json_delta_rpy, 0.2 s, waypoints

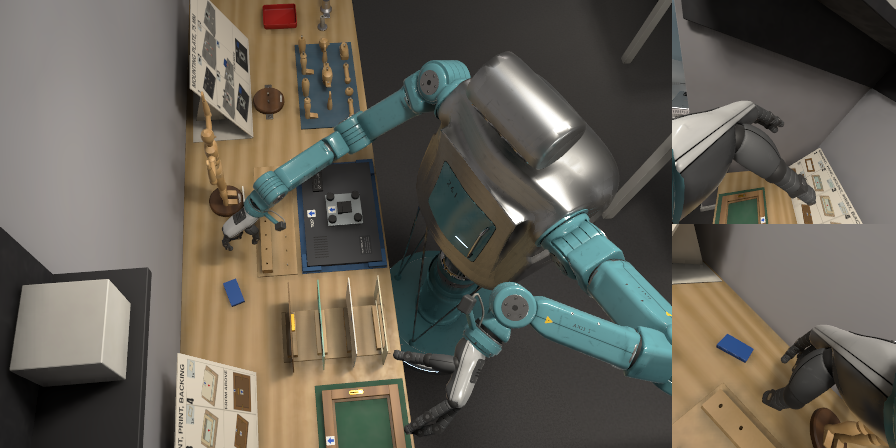R 585 -291 111, 3 12 -99, 97 -22 0, 34, tips 15 13 125, 16 80 125, 7 43 74. L 510 309 608, 79 -37 -49, -37 -92 11, 96, tips 15 12 123, 21 -106 124, 4 -106 125. Base. Camera 722 399 1591, -24 -38 -90, -87 49 3

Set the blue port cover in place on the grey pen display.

{"right": {"position": {"x": -0.5, "y": 0.5, "z": 0.5}, "thumb": {"thumb_x": 0.2, "thumb_y": 0.1, "thumb_z": 0.0}, "index": {"index_x": 0.0, "index_y": -0.1, "index_z": 0.0}, "middle": {"middle_x": 0.0, "middle_y": 0.0, "middle_z": 0.1}}, "left": {"position": {"x": -0.5, "y": 0.7, "z": 0.2}, "rotation": {"roll": 0.0, "pitch": 0.1, "yaw": 0.1}}, "base": {"forward": 26.6, "left": -10.3, "turn_left": 4.8}}
